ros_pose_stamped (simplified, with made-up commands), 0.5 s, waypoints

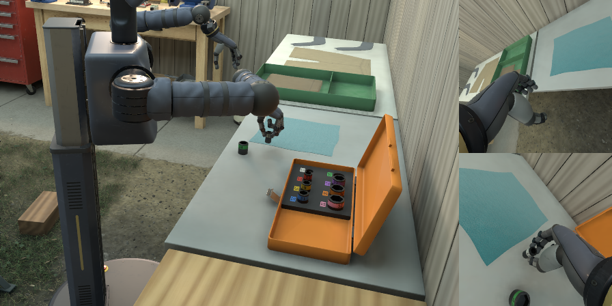R 526 110 66, 0 1 -100, 99 -10 0, 13, tips 15 32 124, 24 64 125, 6 57 124, -10 40 61, -21 39 55. L 435 469 204, 1 -1 -100, -100 -6 0, 60, tips 15 -9 124, 21 -84 126, 4 -85 125, -12 -85 122, -28 -87 109. Base. Camera 73 -1358 726, 19 88 -44, 98 -19 5
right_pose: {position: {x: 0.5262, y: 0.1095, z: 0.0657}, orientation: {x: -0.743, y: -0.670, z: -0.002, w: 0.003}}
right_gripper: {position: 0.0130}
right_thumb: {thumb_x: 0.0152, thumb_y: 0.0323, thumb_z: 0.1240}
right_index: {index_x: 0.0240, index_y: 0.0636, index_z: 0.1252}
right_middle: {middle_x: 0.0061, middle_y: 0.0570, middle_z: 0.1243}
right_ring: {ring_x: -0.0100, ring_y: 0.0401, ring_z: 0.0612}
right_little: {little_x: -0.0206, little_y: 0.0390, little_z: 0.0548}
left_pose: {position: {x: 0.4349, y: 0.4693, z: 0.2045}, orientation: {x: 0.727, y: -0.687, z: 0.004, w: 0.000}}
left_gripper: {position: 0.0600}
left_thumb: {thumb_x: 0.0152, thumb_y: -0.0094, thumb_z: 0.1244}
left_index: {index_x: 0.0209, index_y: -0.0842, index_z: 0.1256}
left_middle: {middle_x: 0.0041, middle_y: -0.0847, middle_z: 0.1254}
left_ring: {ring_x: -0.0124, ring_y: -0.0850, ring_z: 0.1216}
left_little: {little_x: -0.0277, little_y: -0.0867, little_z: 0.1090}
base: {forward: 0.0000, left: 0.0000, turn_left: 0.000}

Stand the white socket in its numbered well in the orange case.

right_pose: {position: {x: 0.5641, y: 0.0199, z: 0.0992}, orientation: {x: -0.743, y: -0.669, z: -0.002, w: 0.002}}
right_gripper: {position: 0.0001}
right_thumb: {thumb_x: 0.0162, thumb_y: 0.0417, thumb_z: 0.1211}
right_index: {index_x: 0.0230, index_y: 0.0566, index_z: 0.1232}
right_middle: {middle_x: 0.0061, middle_y: 0.0552, middle_z: 0.1236}
right_ring: {ring_x: -0.0099, ring_y: 0.0415, ring_z: 0.0568}
right_little: {little_x: -0.0207, little_y: 0.0401, little_z: 0.0521}
left_pose: {position: {x: 0.4350, y: 0.4686, z: 0.2048}, orientation: {x: 0.727, y: -0.687, z: 0.004, w: 0.000}}
left_gripper: {position: 0.0602}
left_thumb: {thumb_x: 0.0154, thumb_y: -0.0091, thumb_z: 0.1245}
left_index: {index_x: 0.0209, index_y: -0.0839, index_z: 0.1256}
left_middle: {middle_x: 0.0041, middle_y: -0.0842, middle_z: 0.1254}
left_ring: {ring_x: -0.0124, ring_y: -0.0854, ring_z: 0.1216}
left_little: {little_x: -0.0274, little_y: -0.0865, little_z: 0.1095}
